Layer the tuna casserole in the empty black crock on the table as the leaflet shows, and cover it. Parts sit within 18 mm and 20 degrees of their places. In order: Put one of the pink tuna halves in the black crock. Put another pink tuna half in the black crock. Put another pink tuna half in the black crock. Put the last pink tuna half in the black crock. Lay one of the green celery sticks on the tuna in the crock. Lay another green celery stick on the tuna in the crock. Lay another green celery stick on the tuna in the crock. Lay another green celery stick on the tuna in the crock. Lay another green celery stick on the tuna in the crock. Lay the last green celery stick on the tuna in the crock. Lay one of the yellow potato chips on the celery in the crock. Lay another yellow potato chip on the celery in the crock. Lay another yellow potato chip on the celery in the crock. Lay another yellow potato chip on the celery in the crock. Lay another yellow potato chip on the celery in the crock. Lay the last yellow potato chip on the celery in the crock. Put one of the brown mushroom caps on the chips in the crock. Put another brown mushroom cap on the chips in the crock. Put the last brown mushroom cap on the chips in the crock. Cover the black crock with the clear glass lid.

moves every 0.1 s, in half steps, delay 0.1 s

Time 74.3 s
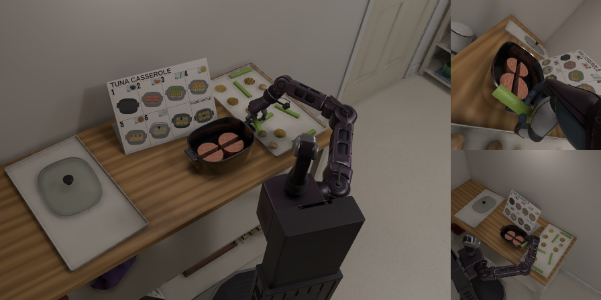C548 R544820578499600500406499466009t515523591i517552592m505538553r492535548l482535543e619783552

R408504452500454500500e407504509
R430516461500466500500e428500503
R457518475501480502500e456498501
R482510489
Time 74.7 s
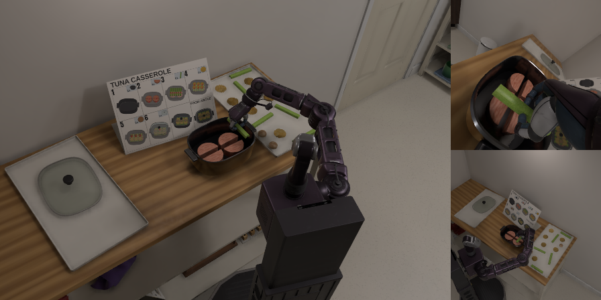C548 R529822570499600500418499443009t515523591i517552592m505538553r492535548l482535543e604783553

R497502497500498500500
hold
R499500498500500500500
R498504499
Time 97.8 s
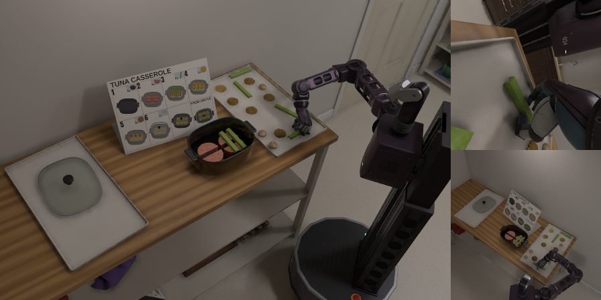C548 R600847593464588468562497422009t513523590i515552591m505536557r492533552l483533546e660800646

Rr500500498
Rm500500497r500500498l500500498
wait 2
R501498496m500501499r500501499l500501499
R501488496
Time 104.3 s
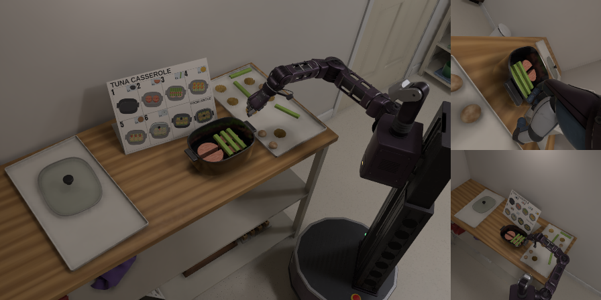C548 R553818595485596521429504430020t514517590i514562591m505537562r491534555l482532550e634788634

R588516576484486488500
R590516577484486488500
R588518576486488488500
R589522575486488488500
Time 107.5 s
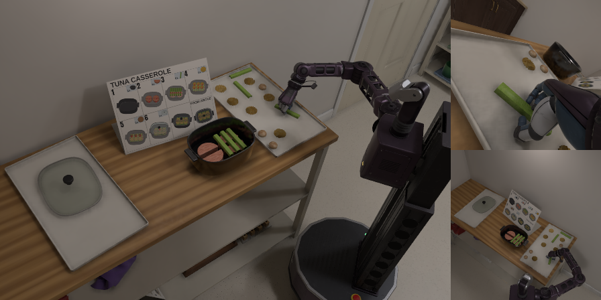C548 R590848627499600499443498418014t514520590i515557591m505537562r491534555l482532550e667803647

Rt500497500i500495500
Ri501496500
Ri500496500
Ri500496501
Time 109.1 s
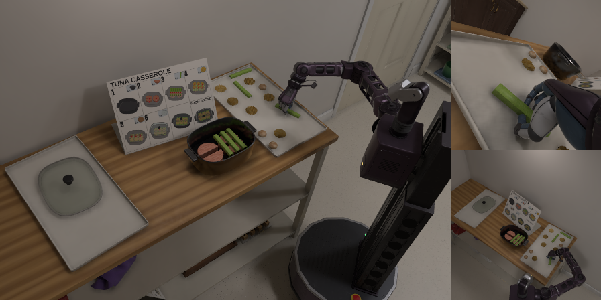C548 R590846627499600499443499418009t515522592i516551593m505537556r492534551l483533546e668802647

R495436497503518497500t500506496m500500498r500500498l500500498
R487420498503532497500e503462503
R469416501505544494500m500501498r500501498l500501499e485460500
R449418503507552494500
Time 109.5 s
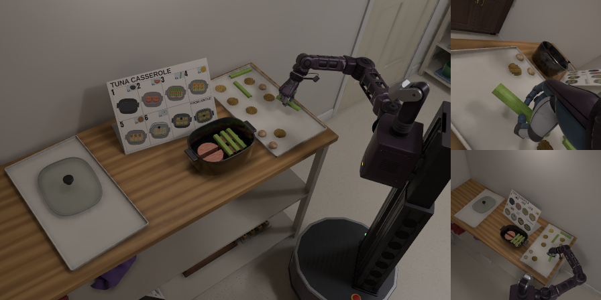C548 R587831628502600501428502431009t515522592i516551593m505537554r492534549l482533544e667796648

R426428503506558492500
R414440505506560492500
R408456507504556493500r500501499l500501499e419458472
R410472506504552493500e423458467
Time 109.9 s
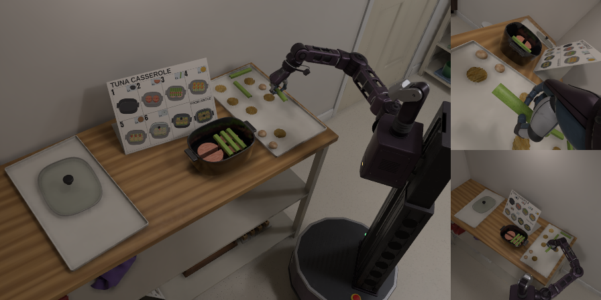C548 R569818629510600502405510469009t515522592i516551593m505538553r492535548l482535543e652788643

R428496505505540494500e439474470
R449514503503530497500
R473516502502516499500
R492508500
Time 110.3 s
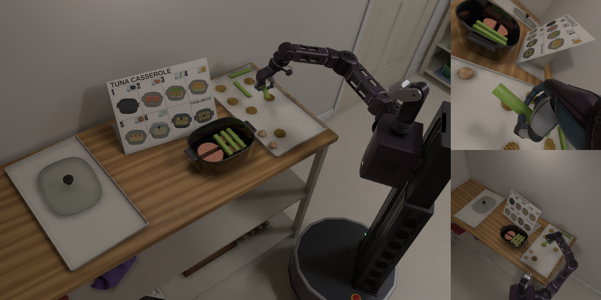C548 R560820630513599502402513487009t515522592i516551593m505538553r492536548l482535543e642785638

hold
hold
hold
B501500504
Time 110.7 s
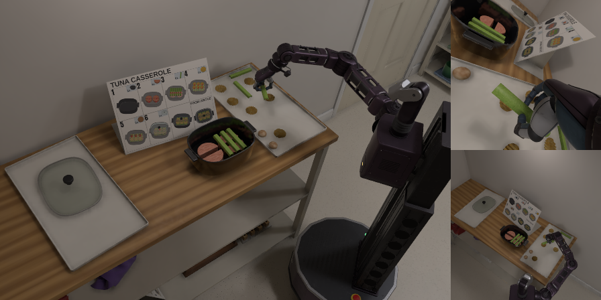C548 R560820630512599502402512487009t515522592i516551593m505538553r492536548l482535543e642785638

B503501514
B506503528
B509504543
B512505555
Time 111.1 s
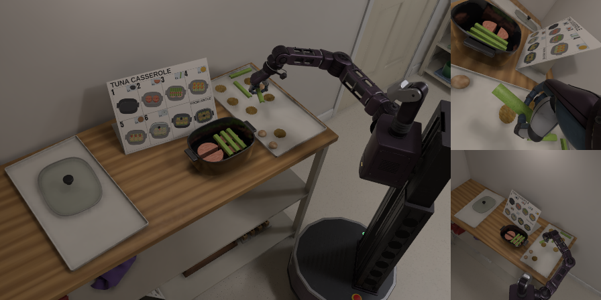C548 R547820617512599503404512477009t515522592i516551593m505538553r492536548l482535543e631785635

B514506565
B514506569
B514507571
B514507569
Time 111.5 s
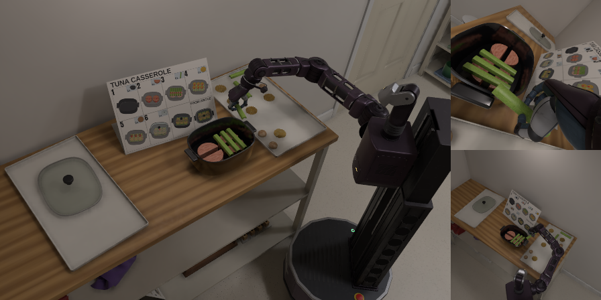C548 R526820590511599505409512460009t515522592i516551593m505538553r492536548l482535543e604785621

B514506565
B512505555
B509504544
B506502529
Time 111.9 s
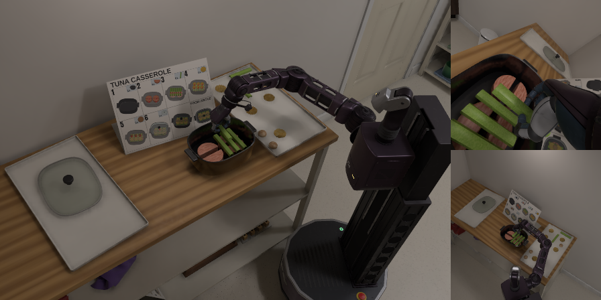C548 R511820560510599507418513444009t515522592i516551593m505538553r492536548l482535543e583785606

B503501514
hold
hold
hold
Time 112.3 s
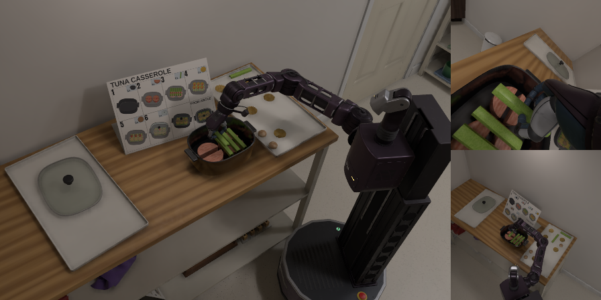C548 R511820558510599507419512443009t515522592i516551593m505538553r492536548l482535543e580785603

hold
R501528496
R502556493
R503564495
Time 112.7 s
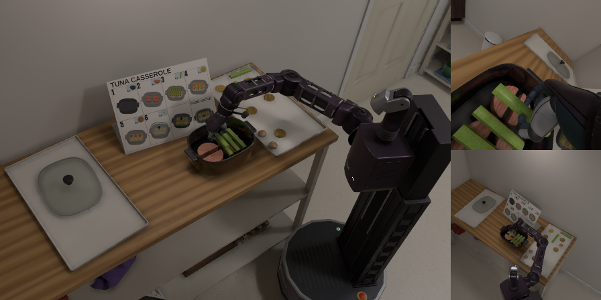C548 R511827557510599507419512443009t515522592i516551593m505538553r492536548l482535543e580788604

R501556496
R501544498
R504534499
R504524499
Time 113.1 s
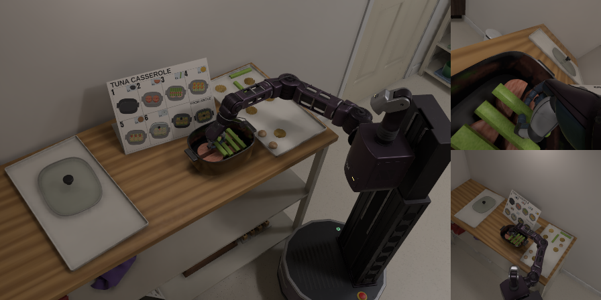C548 R511835557510599507419512443009t515522592i516551593m505538553r492536548l482535543e580792604

R502516499t499504497i500492496
R501508498t500501499i500497499
Rt500499500i500501500
Rt500496501i501503500
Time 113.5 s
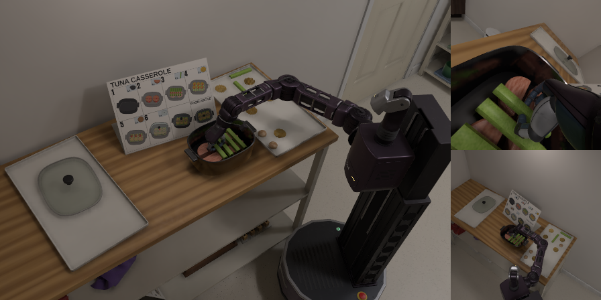C548 R511837557510599507419512443010t514522591i516553593m505538553r492536548l482535543e580793604

Rt500494500i501505499
Rt500495500i500504499
hold
Rt500498500
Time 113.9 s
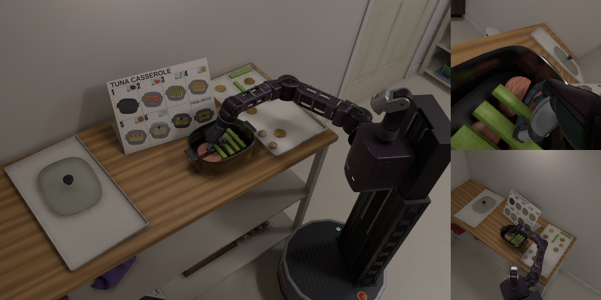C548 R511838557510599507419512443017t514517591i516557592m505538553r492536548l482535543e580793604

hold
hold
hold
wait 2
R502474499
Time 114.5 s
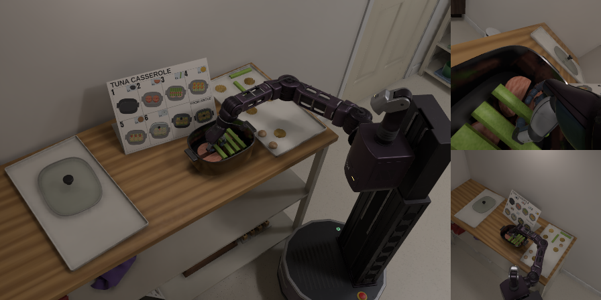C548 R511838557510599507419513443018t514516591i516557592m505538553r492536548l482535543e580793604

R502446499t499495500i499506500m500499502r500500501l500500501
R503416503499502502500t499498500m500500505r500499504l500499503e502462501
R505404511499508502500t499501499i498505499m500500505r500499503e505454503
R511414543499516502500i499501499m500500505r500498503l501498504e521462523
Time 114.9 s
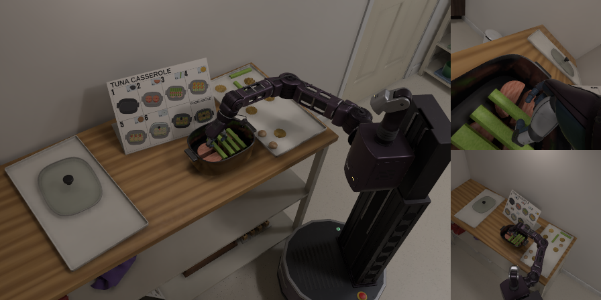C548 R511826558509599507418512443023t514514591i515562592m505537556r492535550l482534545e581787605

R517438576499524502500i499500499m500500504r500498503l500500503e535478542
R522464600499528502500t500501500m500499504e548492555
R522486608499532504500r500500502l500500501e553502557
R522498608499532504500r500501503l501499502
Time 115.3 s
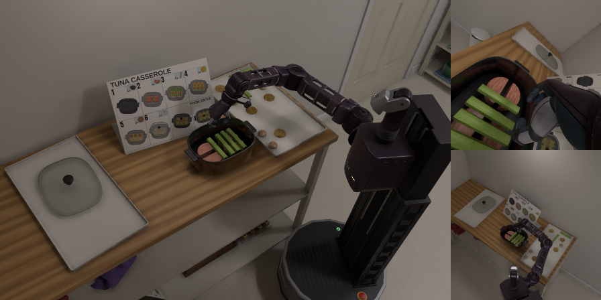C548 R514815574508600504410509458021t513516590i514562591m505537561r492533553l482534548e589784614

R523498612497534505500r500501502
R525498610497536505500l500500501
R523498610500538506500
R523498610502538506500
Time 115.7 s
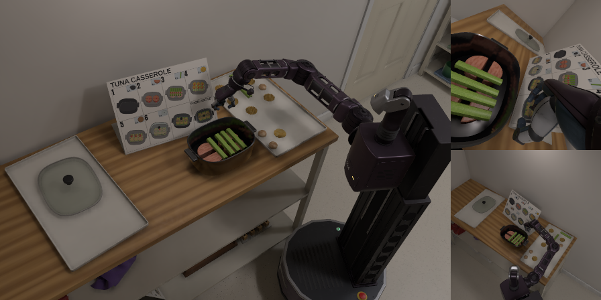C548 R518815597505600500402505482020t513517590i514562591m505536562r492534555l482533550e600787624

R523500610502538506500
R525500610502538506500
R524498608502540506500
R523498610502540506500
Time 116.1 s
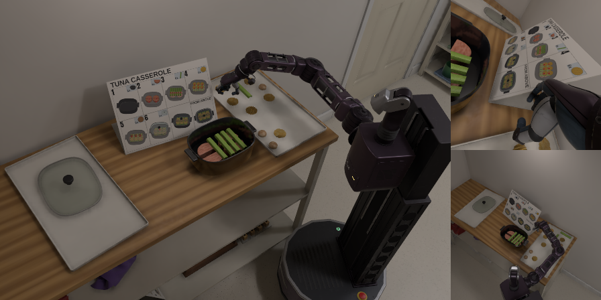C548 R522815620501600500400501509020t513517590i514562591m505536562r492534555l482533550e609789630

R522500608502540506500
R523500610502540508500
R522498608504540507500
R523498610504540507500
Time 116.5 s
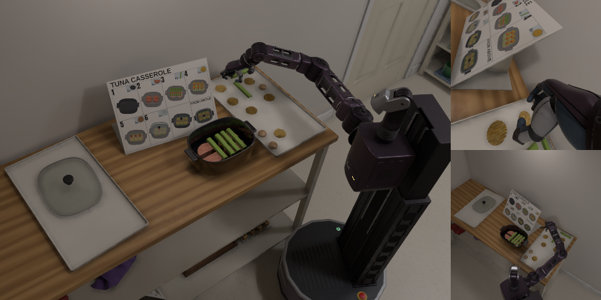C548 R526815646496600501408496540020t513517590i514562591m505536562r492534555l482533550e615790632

R522498608504538505500
R521500606504536505500
R522500608506536505500e488490493
R520508607506534505500
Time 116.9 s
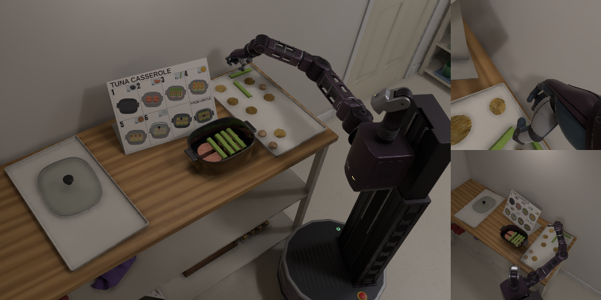C548 R531815668493600504422492562020t513517590i514562591m505536562r492534555l482533550e614790632

R520516601506532505500
R515546579505530503500
R510570555507528502500
R504576528507524502500
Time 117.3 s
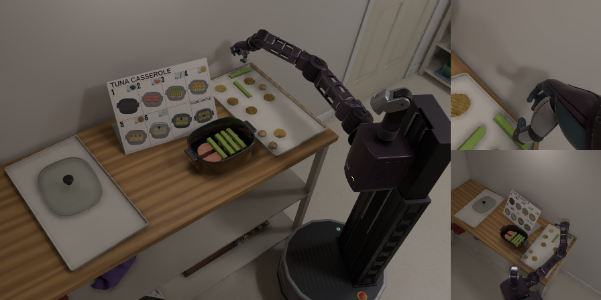C548 R534824686493599508438489577020t513517590i514562591m505536562r492534555l482533550e610791630

R502562506505516503500
R501536498502508501500
hold
R501500496
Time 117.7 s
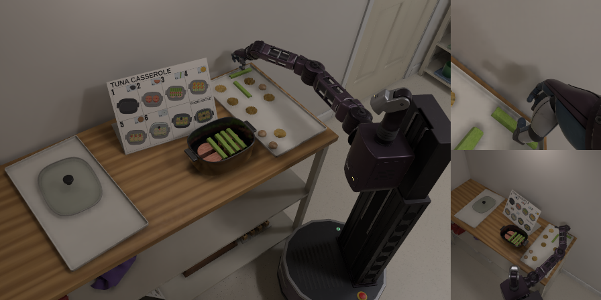C548 R534833688492599511444487582020t513517590i514562591m505536562r492534555l482533550e610794630

hold
hold
R500526492
R498552486
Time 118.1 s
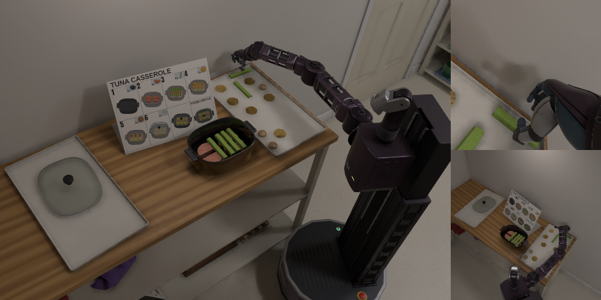C548 R534836687493599511444487582020t513517590i514562591m505536562r492534555l482533550e610794630

R498556488
R500544494
R501530496
R503520495
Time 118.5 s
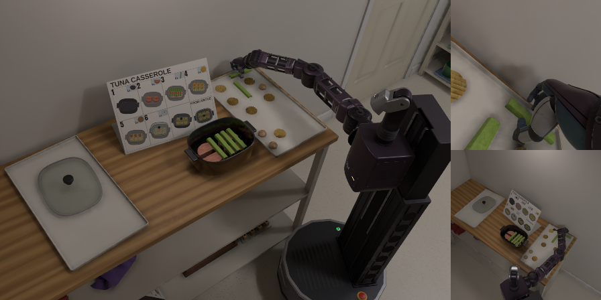C548 R533844686492599511444487582020t513517590i514562591m505536562r492534555l482533550e610797630

R504514493496500499500
R507508489493500496500
R508506485490500495500
R510506484489500493500
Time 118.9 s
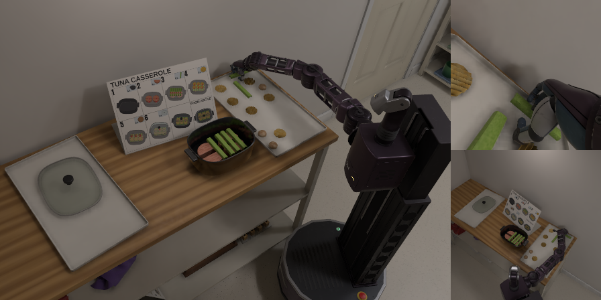C548 R534847684495600506443492582020t513517590i514563591m505536562r492534555l482533550e610798630

R510508484491500492500
R509508487492500494500
R505504490495500497500
R505502494498500499500
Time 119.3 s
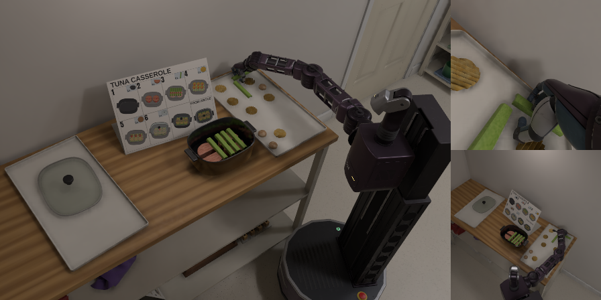C548 R536848682498600501443498582019t513518590i514564591m505536562r492534555l482533550e609798630

hold
Rt501498501i500498501
hold
Rt501504501i500495501
R501504498
hold
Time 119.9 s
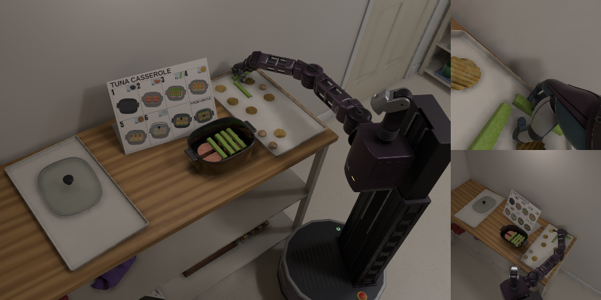C548 R536848682498600501443498582017t514519591i514562592m505536562r492534555l482533550e609798630

Rt500503500i501495500
R501504498i501495500
Rt500498500i501495500
Rt499497500i500495500
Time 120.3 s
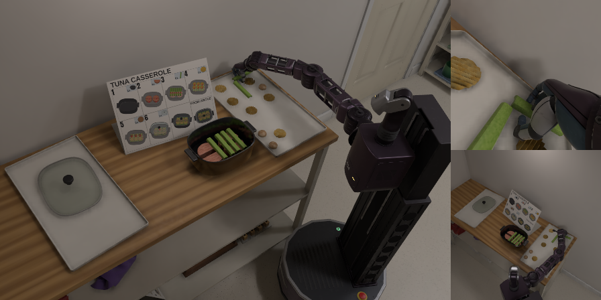C548 R536848682498600501443498582014t514521590i514558591m505536562r492534555l482533550e609798630

Ri500495500
hold
Rt500498500i501495500
Ri501495500
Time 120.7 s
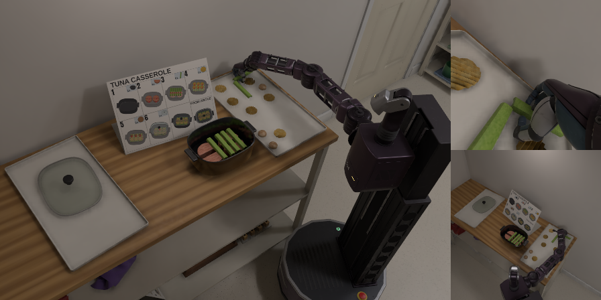C548 R536848682498600501443498582014t514519590i515555591m505536562r492534555l482533550e609798630

hold
Ri500496501
Ri500496501
Ri500496501
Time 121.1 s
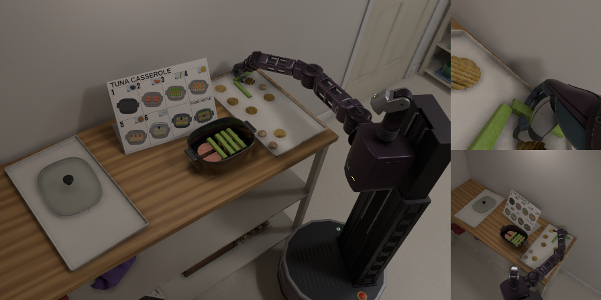C548 R536848682498600501443498582013t514518590i515551591m505536562r492534555l482533550e609798630

Ri501495500
hold
Rt500503500i500498499
Rt500507499i500496498m500500498r500500498l501500498
Rt500509498i501493496m500500497
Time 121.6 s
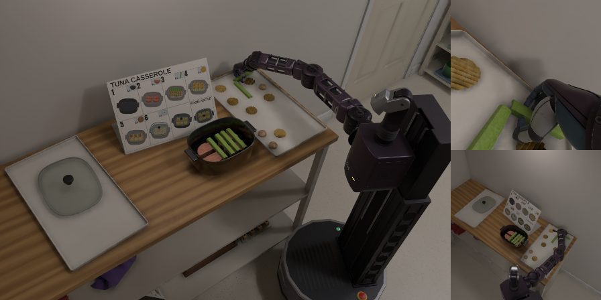C548 R536848682498600501443498582011t514519590i515550592m505536562r492534555l482533549e610798630

Rr500500497
Rm500500497l500500498
Rt500505497m500500497r500500498
hold
Rm500500497r500500498l500500498
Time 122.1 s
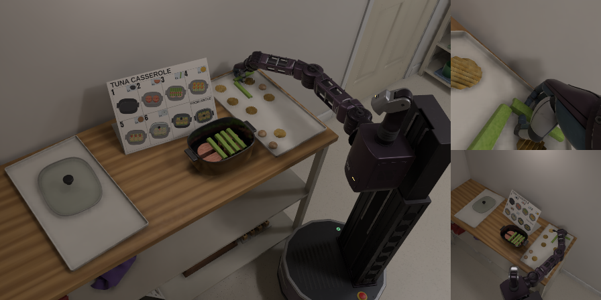C548 R536848681499600501443498582009t515522591i515551592m506536557r492534552l482533547e610798630

hold
hold
R500496500t499504497m500500498r500500498l500501498
R500486500
R500470500
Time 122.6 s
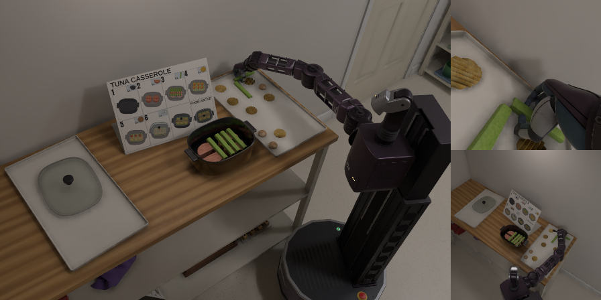C548 R536848682499600501443499582009t515522591i515551592m506536554r492533549l482534544e610797630

R501452496500496500500i502489494m500501499r500501499l500501499
R502430491500490500500
R500410485499484498500
R495402470498478499500
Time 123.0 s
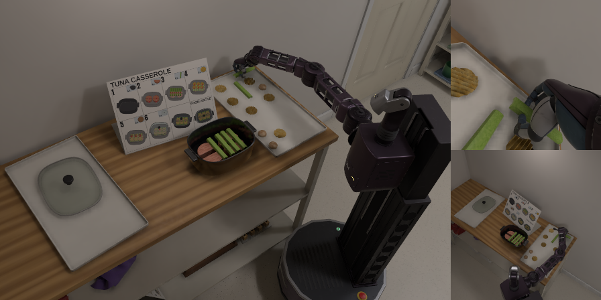C548 R536837681499600501440499580010t515522591i515551592m506537553r492534548l482535543e611794631

R491406450498474499500i502490495r499501499e509472502
R488430426499472498500e514476506
R484456405499470498500e515488508
R480482393497468497500
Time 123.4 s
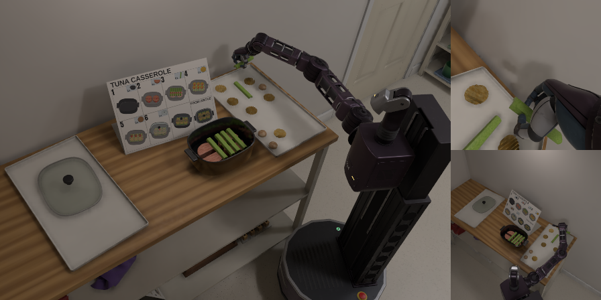C548 R534820670500600500426500567010t515522591i515551592m506537553r491535547l482535543e614789632

R479494387497466497500
R478500384497466497500
R478500384497466497500
R478500384497466497500
